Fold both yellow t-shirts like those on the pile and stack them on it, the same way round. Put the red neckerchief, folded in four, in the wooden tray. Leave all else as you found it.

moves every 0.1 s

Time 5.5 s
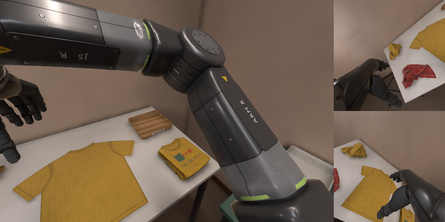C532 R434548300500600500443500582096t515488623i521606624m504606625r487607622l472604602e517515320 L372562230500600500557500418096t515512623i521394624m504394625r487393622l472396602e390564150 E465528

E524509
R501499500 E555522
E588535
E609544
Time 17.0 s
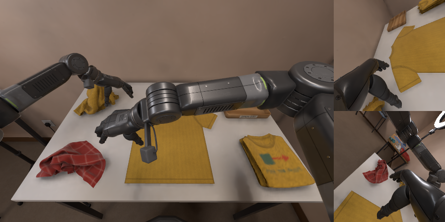C547 R470596306488598514401487503096t515488623i521606624m504606625r487607622l472604602e578546308 L449608370500600500415500447096t515512623i521394624m504394625r487393622l472396602e395562290 E500542

R519515479486505489500
R515511483490504492500
R511507487493503494500
R508504492496501496500
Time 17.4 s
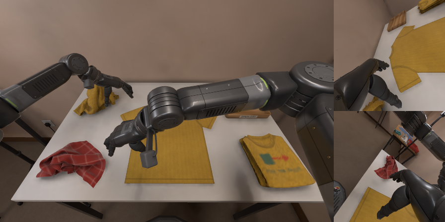C547 R476600300498600502400498508096t515488623i521606624m504606625r487607622l472604602e578546308 L449608370500600500415500447096t515512623i521394624m504394625r487393622l472396602e395562290 E500542

R504500497498500498500
hold
R500499499
hold
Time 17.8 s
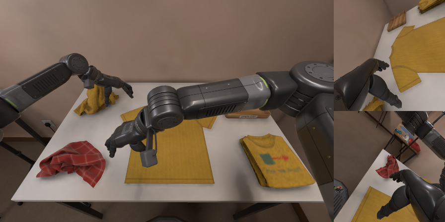C547 R476601299500600500400500509096t515488623i521606624m504606625r487607622l472604602e578546308 L449608370500600500415500447096t515512623i521394624m504394625r487393622l472396602e395562290 E500542

hold
hold
hold
R502498499
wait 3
R501501498t500505501i500495501m500495500r500495500l500497502 L501500499t500495501i500505501m500505500r500505500l500503502
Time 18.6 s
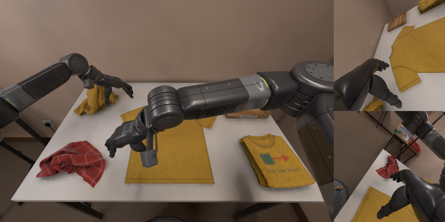C547 R477601299500600500400500508096t515488623i521606624m504606625r487607622l472604602e578546308 L449608370500600500415500447096t515512623i521394624m504394625r487393622l472396602e395562290 E500542

R500503498t500510501i500490501m500489500r500489500l500492504 L501502500t500490501i500510501m500511500r500511500l500508504
R499507498t500511501i500488501m500488500r500488500l500491505 L502505500t500489501i500512501m500512500r500512500l500509504
R499510499500499500500t500513500i500488500m500488500r500488500l501492504 L502507500t500487500i500512500m500512500r500512500l501508504
R498512498t500512500i500489500m500488500r500488500l501494503 L502509500t500488500i500511500m500512500r500512500l501506503
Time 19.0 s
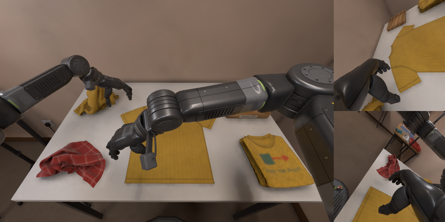C547 R476603299500600500400500508082t515498624i521594626m504595625r488595622l472596606e578548308 L449610371500600499415500447081t515502624i521406626m504405625r488404622l472404606e396563290 E500542

R498513498500499501500t500512500i500489500m500488500r500488500l501491502 L502510501t500488500i500511500m500512500r500512500l500509503
R498514498500499501500t500513500i500488500m500488500r500488500l500489502 L503511500t500487500i500511500m500512500r500512500l500511502
R498515498500499500500t500512500i500488500m500488500r500488500l500488501 L503511500t500488500i500512500m500512500r500512500l500512500
R498515498500499500500t500505500i500498500m500499500r500495500l500493500 L502510501501500500500t500496500i500502500m500501500r500505500l500505499
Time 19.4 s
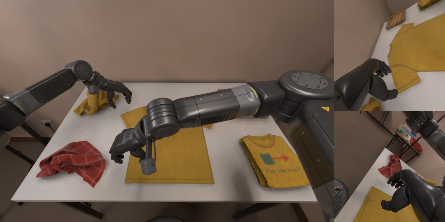C547 R475609299500600500400500507048t515516624i521578626m504579625r488579622l473583610e576552308 L450615371500600499415500447048t515484624i521422626m504422625r488421622l473419611e397565290 E500542

R498515498500499500500t501517497i500492499m500496499r500495500l500493500 L501510501t501483497i500508499m500504499r500505500l500506498
R498515499t500501500i500497500m500497500l500499500 L502511500t500499500i500503500m500503500l499494499
R498514498501498500500t500504499i500495499m500497499l500497500 L503511500t500497500m500503500l500499500
R498514498t501515496i500489498m500493499e495506501 L503511501t501486497i500511498m500507499l500502500
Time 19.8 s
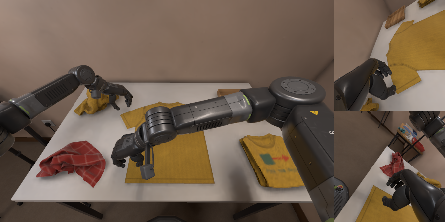C547 R474615298500600500400500506035t515524624i521572625m504575625r488574622l473578609e575556309 L450619372500600500415500447035t516476624i521427625m504425625r488426622l472420610e398568291 E500542

R498514498t500498500i500501500m500499500 L502510501t500502500i500499500m500501500
R498515498500499501500 L502510501i500498500
R497515498t499488503m500502501 L502510501
R498515498500499500500 L502511500e504502502
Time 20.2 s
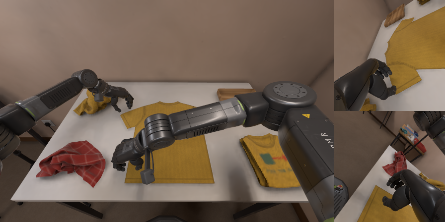C547 R472622298500600500400500503036t515522624i521573625m504573625r488574622l473576609e573559309 L451624373500600500415500447036t515478624i521428625m504427625r488426622l473424609e399570291 E500542

R498514498500499500500 L502511500
R498514498 L502510501
R498515498500499500500 L503511500
R498513498 L503509500
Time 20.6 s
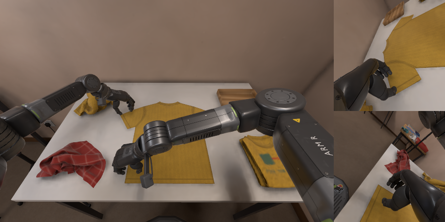C547 R471629297500600500400500502039t515520625i521573625m504574625r488574622l473576609e571564309 L452630373500600500415500447037t515479624i521427625m504427625r488426622l473424609e401572292 E500542

R498511499500499500500 L501508500
R499508499 L501506500
R500506499500499501500 L501504500
R500502499
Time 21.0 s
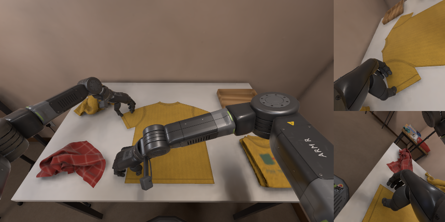C547 R470633297500600500400500501039t515520625i521573625m504574625r488574622l473576609e570566308 L452633374500600500415500447037t515479624i521427625m504427625r488426622l473424609e402573292 E500542

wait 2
L501499499
hold
R501500499 L501500499
R501503499 L501503499
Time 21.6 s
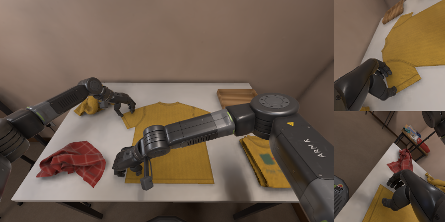C547 R470633297499600500400499500039t515520625i521573625m504574625r488574622l473576609e570567308 L452633374500600500415500447037t515479624i521427625m504427625r488426622l473424609e402574292 E500542

R502506499 L501505499
R502507499 L501506499
R501506500 L501506499
R501506500 L501506499
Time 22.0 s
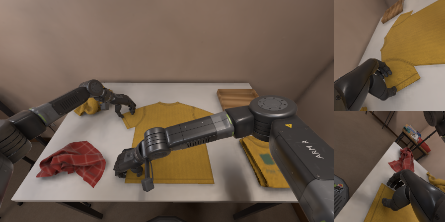C547 R470636297499600499400499500039t515520625i521573625m504574625r488574622l473576609e570569308 L452636374500600500415500447037t515479624i521427625m504427625r488426622l473424609e402575292 E500542

R501505499 L501504499
hold
R501500499
hold
Rt501500500 Li500499500
L500500499t500500501
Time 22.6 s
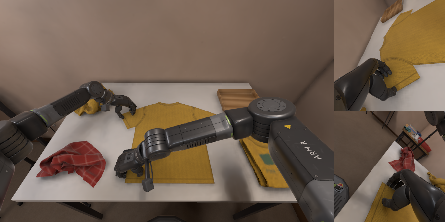C547 R470637298500600500400500500039t515520625i521573625m504574625r488574622l473576609e570569308 L452637374500600500415500447038t515479624i521427625m504427625r488426622l473424609e403576292 E500542

R501502499 L500502499
R501504499 L501504499
hold
R501504499500500500500t501501500 L500504499i500499501
hold
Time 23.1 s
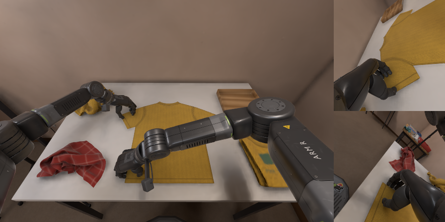C546 R470638298500600500400500500039t514520624i521573625m504574625r488574622l473576609e570570308 L452637374500600500415500447038t515480625i521427625m504427625r488426622l473424609e403576293 E500542

Lt500501500m500499501
hold
R501503500t501505500i500496500m500495500r500495500l500496500 Lt500494500i500506500m500505500r500505500l500504500
hold
Ri500496500m500495500r500495500l500496500 Li500507500m500505500r500505500l500504500
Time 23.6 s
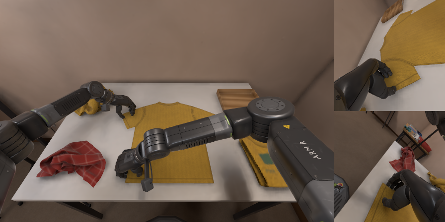C546 R470637298500600500400500500034t515521624i521570625m504569625r488569622l473572609e569569308 L452637374500600501415501447030t515476625i521432626m504431625r488430622l473427609e403576293 E500542

Rt501505500i500496500m500495500r500495500l500496500 Lt500494500i500507500m500505500r500505500l500504500
Ri500496500m500495500r500495500l500495500 Lt500494500i500507500m500505500r500505500l500505500
Rt500505500i500496500m500495500r500495500l500495500 Lt500494500i500507500m500505500r500505500l500505500
Rt500502500i500496500m500495500r500495500l500495500 Lt501494499i500507499m500505500r500505500l500505500
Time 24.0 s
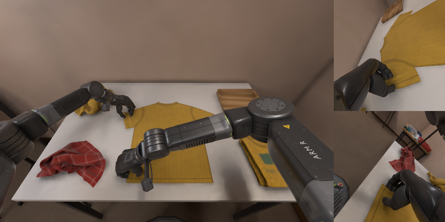C546 R470637298500600500400500500027t514523625i521565625m504564625r488564622l473567609e569569308 L452637374501600501415501447018t514471625i521439626m504437625r488436622l472433610e403576293 E500542

Rt500501500i500496500m500495500r500495500l500495500 Lt501494499i500508499m500505500r500505500l500505500
Ri500495500m500495500r500495500l500495500 Lt501495500i500507500m500505500r500505500l500506500
Ri500495500m500495500r500495500l500495500 Lm500505500r500505500l500506500
Ri500495500m500495500r500495500l500494500 Lt500496500i500506499m500505500r500505500l500506500
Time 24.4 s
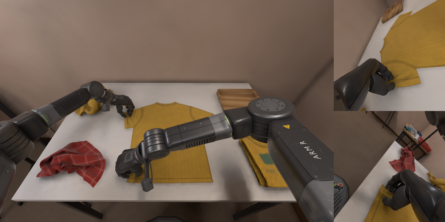C546 R470637298500600500400500500022t514523625i521560625m504559626r488558622l472561609e569569308 L452637374501600501415501447008t515467625i521445626m504442625r488442622l472439610e403576293 E500542

Ri500495500m500494500r500494500l500494500 Lt500494500i500508499m500505500r500505500l500506500
Ri500495500m500494500r500494500l500494500 Lm500505500r500505500l500506500
R502503500i500495500m500494500r500494500l500494500 Lt500499500i500502500m500505500r500506500l500506500
Ri500495500m500494500r500494500l500494500 Lt500499499m500505500r500506500l500506500
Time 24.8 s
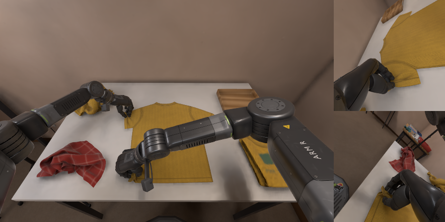C546 R470637298500600500400500500016t514523625i521555626m504552626r487551622l472554610e569570308 L452637374501600501415501447002t515465625i522448626m504448626r488448622l472446610e403576293 E500542

Ri500494500m500495500l500495500 Lm500505500r500505500
Ri500494499m500496499 Lt501488497i499507498m500502499l501503499
Rt500505500i500497499m500498499 L499504499t503473490i498515494m500505496
R501503499t502521495i499492496m500495497 Lt505460480i497522489m501508494
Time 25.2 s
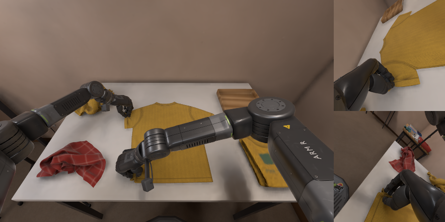C546 R470637298500600500400500500009t515524625i521548625m504547625r488547622l472549610e570569308 L452637374500600500415501447000t514463625i520449626m504450625r487453622l473451609e403576293 E500542

Rt504536488i498485493m501491495 Lt506458476i498524487m501510493
Rt506542480i498481490m501489493 Lm501511494
Rm502490494
Rt506539480i497480489
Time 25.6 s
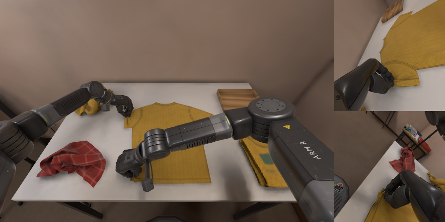C546 R470638298500600500400500500000t515532623i521546624m504546625r488547622l472549610e570570308 L452637374500600501415501447000t515461624i521448626m505449625r487453622l473451609e403576293 E500542

R502502500 Lt506460477
Rt506540480i497479488 L500503499
hold
R502501499
hold
R502501500 L500502499
hold
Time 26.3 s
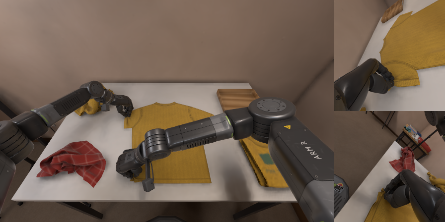C546 R471638298500600500400500500000t515533623i521547624m503546625r488547622l472549610e570570308 L452637374501600500415501447000t515461624i521448626m505449625r487453622l473451609e403576293 E500542

R503500500
hold
R502500499
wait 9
R501499499 L501499499
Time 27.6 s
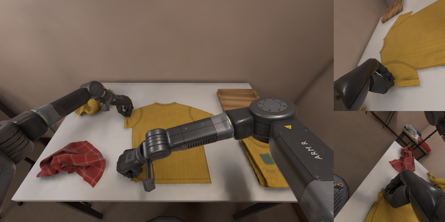C546 R471637298500600500400500500000t515533623i521547624m503546625r488547622l472549610e571570308 L452637374500600500415501447000t515461624i521448626m505449625r487453622l473451609e403576293 E500542

R502497499 L502495499
R502494499 L503490499
R503492499 L504485499
R503490499 L506480499
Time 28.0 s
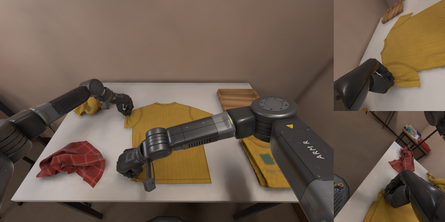C547 R472636297500600500400500500000t515533623i521547624m503546625r488547622l472549610e572569308 L453634374500600500415500447000t515460624i521448626m505449625r487453622l473451609e402574292 E500542

R503489499 L506479499
R503490499e501490502 L506479499
R503491499 L505483499e500490503
R502493499 L504487499
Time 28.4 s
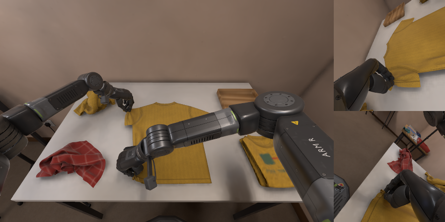C547 R472632297500600500400500500000t515533623i521547624m503546625r488547622l472549610e572565308 L454627374500600500415500447000t515460624i521448626m505449625r488453622l473451609e401571293 E500542

R501494500 L503489500
L502495499
hold
R501499499
hold
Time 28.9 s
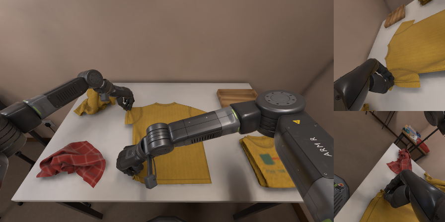C547 R473631298500600500400500500000t515533623i521547624m503546625r488547622l472549610e573564308 L455624374500600500415500447000t515460624i521448626m505449625r488453622l473451609e402569293 E500542

hold
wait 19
R502498499 L503495499500501500500
R503497499500500502500 L506491499500502500500
R504495499500500503500 L510486500500503500500
